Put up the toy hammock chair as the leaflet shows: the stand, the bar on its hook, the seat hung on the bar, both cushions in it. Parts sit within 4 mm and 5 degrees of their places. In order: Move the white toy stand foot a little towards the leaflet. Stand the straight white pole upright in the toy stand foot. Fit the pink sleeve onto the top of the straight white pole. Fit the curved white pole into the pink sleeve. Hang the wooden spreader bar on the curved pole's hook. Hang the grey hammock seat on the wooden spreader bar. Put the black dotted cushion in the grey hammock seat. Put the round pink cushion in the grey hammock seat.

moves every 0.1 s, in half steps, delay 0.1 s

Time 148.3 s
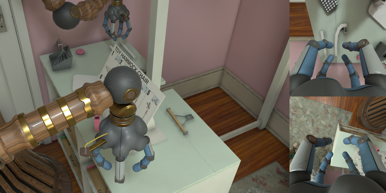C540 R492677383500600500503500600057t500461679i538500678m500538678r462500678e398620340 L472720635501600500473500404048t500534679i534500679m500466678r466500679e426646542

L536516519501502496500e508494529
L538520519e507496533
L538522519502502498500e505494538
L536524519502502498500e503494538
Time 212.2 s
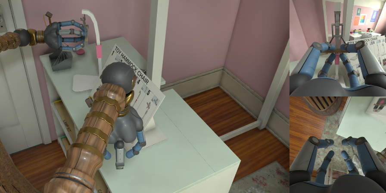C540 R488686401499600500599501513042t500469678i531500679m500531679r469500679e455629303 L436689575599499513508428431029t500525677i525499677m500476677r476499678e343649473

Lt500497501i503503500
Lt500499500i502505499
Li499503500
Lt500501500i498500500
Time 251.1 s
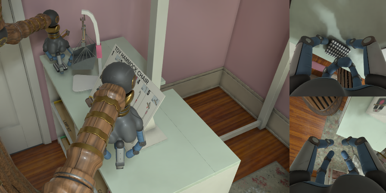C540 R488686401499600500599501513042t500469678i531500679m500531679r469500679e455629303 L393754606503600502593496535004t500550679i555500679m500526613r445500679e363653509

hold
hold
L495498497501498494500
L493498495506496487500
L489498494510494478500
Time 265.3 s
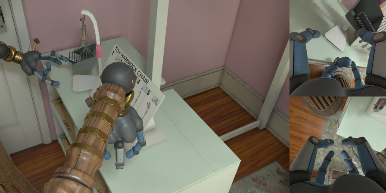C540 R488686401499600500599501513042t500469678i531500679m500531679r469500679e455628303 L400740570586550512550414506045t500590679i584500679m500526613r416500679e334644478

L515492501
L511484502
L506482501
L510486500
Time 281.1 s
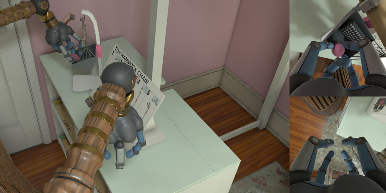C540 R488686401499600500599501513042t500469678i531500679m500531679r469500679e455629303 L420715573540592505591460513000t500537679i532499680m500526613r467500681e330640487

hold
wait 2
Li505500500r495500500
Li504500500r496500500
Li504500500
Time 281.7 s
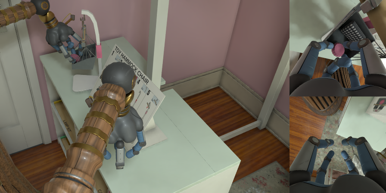C540 R488686401499600500599501513042t500469678i531500679m500531679r469500679e455629303 L421715573540592506591460513000t500537679i532499680m500526613r467500681e330640487

Lr498500500
Li501501499r499500499
Li501501499
hold
Lr500500499
hold
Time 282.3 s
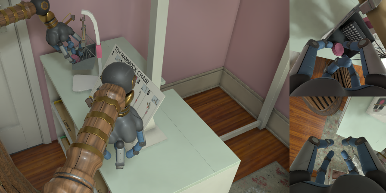C540 R488686401499600500599501513042t500469678i531500679m500531679r469500679e455629303 L421715573540592506591460513000t500537679i537500679m500526613r463500679e330640487

hold
L491494498
L483490495
L468486494501500494500
L460488494502500487500
L453496491504502479500
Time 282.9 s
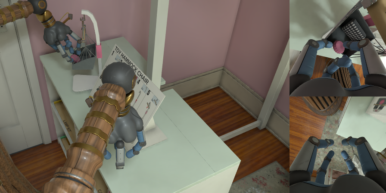C540 R488686401499600500599501513042t500469678i531500679m500531679r469500679e455629303 L417714573541591506590458513000t500537679i537500679m500526613r463500679e328639484

L455504490504502471500
L460512494504500469500e482484459
L469518496502500471500e481484475
L477516498502500479500e489490486
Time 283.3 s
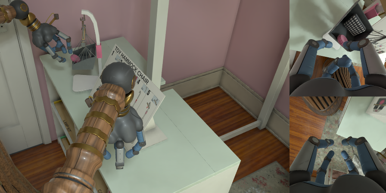C540 R488686401499600500599501513042t500469678i531500679m500531679r469500679e455629303 L408715571560580508579440510000t500537679i537500679m500526613r463500679e322634474

L485510499504500487500e500498488
L494504499503500493500e502502491
Le502502498
hold
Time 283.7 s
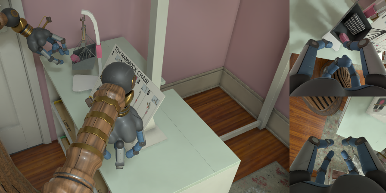C540 R488686401499600500599501513042t500469678i531500679m500531679r469500679e455629303 L406716571566574510573433509000t500537679i537500679m500526613r463500679e322634472

hold
L502504502498500498500
L507510503
L509516504
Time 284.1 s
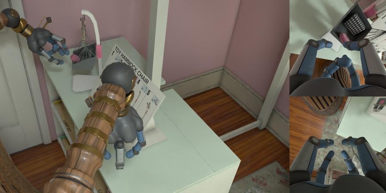C540 R488686401499600500599501513042t500469678i531500679m500531679r469500679e455629303 L407717571567574509573432510000t500537679i537500679m500526613r463500679e323635473

L511520502
L511520502
L510516500
L512512500
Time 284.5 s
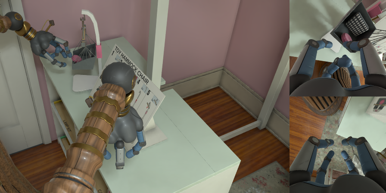C540 R488686401499600500599501513042t500469678i531500679m500531679r469500679e455629303 L410722572567574509573432510000t500537679i537500679m500526613r463500679e325637474

L515508501
L515506501
L515504501
L512502500
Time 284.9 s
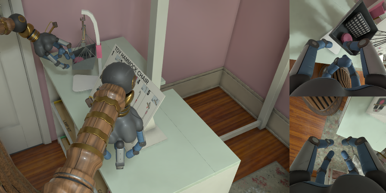C540 R488686401499600500599501513042t500469678i531500679m500531679r469500679e455629303 L413724572567574509573433510000t500537679i537500679m500526613r463500679e327639475

L508500500
L502500500t500499500
Lt500498499
Lt500497499
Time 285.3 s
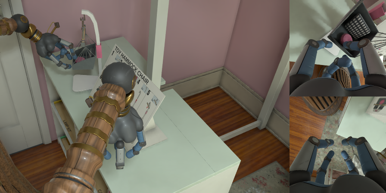C540 R488686401499600500599501513042t500469678i531500679m500531679r469500679e455629303 L414724573567574509573432510000t500537679i537500679m500526613r463500679e328639476

Lt500497498
Lt500497498
L500500498t500498499
L502500498500500498500t500499500
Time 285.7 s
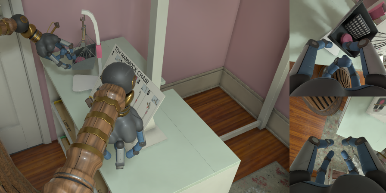C540 R488686401499600500599501513042t500469678i531500679m500531679r469500679e455629303 L415724572567574509573432510000t500534677i537500679m500526613r463500679e328639476

L502500498t500502501
L500500498t500503502
L500500498t500505503
hold
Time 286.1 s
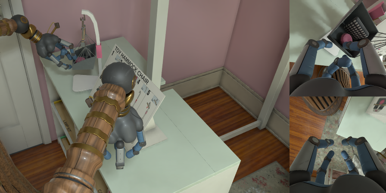C540 R488686401499600500599501513042t500469678i531500679m500531679r469500679e455629303 L415724572568573509572432510000t500537679i537500679m500526613r463500679e328639475

Lt500501500
Lt500499499
hold
hold
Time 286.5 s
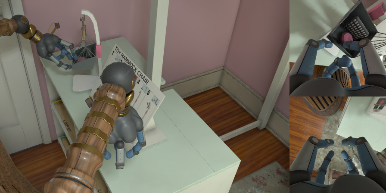C540 R488686401499600500599501513042t500469678i531500679m500531679r469500679e455629303 L415724572568573509573432510000t500538679i537500679m500526613r463500679e328640475

Lt500499500
hold
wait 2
L494496499500498498500
L487494498
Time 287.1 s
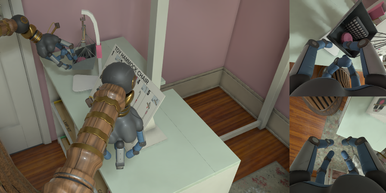C540 R488686401499600500599501513042t500469678i531500679m500531679r469500679e455629303 L415724572568573509572432510000t500537679i537500679m500526613r463500679e328639475

L476494494
L466496494e484486491
L466498494e484486493
L477498496
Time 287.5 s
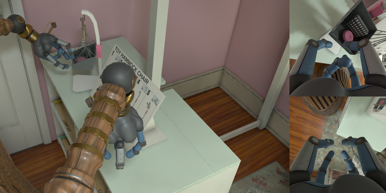C540 R488686401499600500599501513042t500469678i531500679m500531679r469500679e455629303 L410723571568573509572431511000t500537679i537500679m500526613r463500679e325637473

L487500498
L494500499
hold
hold
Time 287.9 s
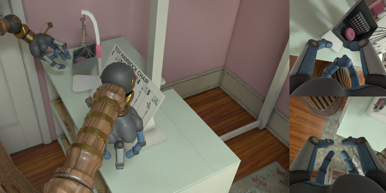C540 R488686401499600500599501513042t500469678i531500679m500531679r469500679e455629303 L408723571568573509572431511000t500537679i537500679m500526613r463500679e325637473

Lt500511499i506500499r494500499
Lt500514501i511500502r489500502
Lt500515501i513500503r487500503
Lt500517501i514500503r487500503
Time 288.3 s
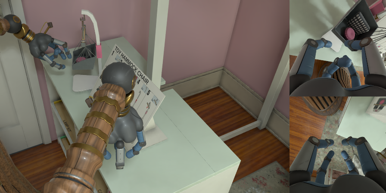C540 R488686401499600500599501513042t500469678i531500679m500531679r469500679e455629303 L408723571568573509572431511001t500546679i542500679m500526613r459500679e325637473

Lt500516500i514500502r486500502
Lt500516500i513500502r486500502
Lt500513499i513500501r486500501
Li511500500r486500501
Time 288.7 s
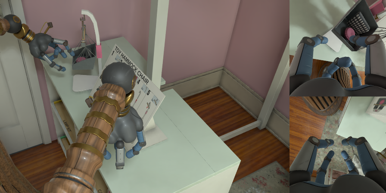C540 R488686401499600500599501513042t500469678i531500679m500531679r469500679e455629303 L408723571568573509572431511023t500568680i560500683m500526613r440500683e325637473

Li510500499r486500500
Li510500499r486500500
Li510500499r486500499
Li510500499r486500499
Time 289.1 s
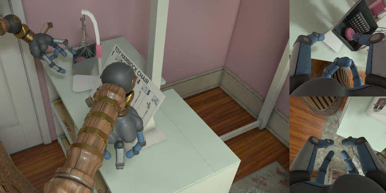C540 R488686401499600500599501513042t500469678i531500679m500531679r469500679e455629303 L408723571568573509572431511029t500574679i573500682m500526613r423500683e325637473

Li510500498r486500498
Li509500498r486500498
Li509500498r489500498
Li507500498r492500499
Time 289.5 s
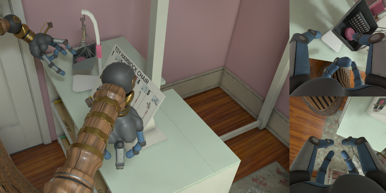C540 R488686401499600500599501513042t500469678i531500679m500531679r469500679e455629303 L408723571568573509572431511029t500574679i583500681m500526613r408500682e325637473

Lr494500499
Lr494500499
Lr495500499
Lr495500499
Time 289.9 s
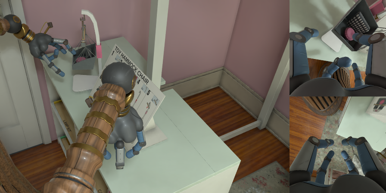C540 R488686401499600500599501513042t500469678i531500679m500531679r469500679e455629303 L408723571568573509572431511029t500574679i590500679m500526613r399500680e325637473

Lr496500499
Lt500498498r496500499
Lt500500499r496500500
Lt500500499r497500500
Lt500500499
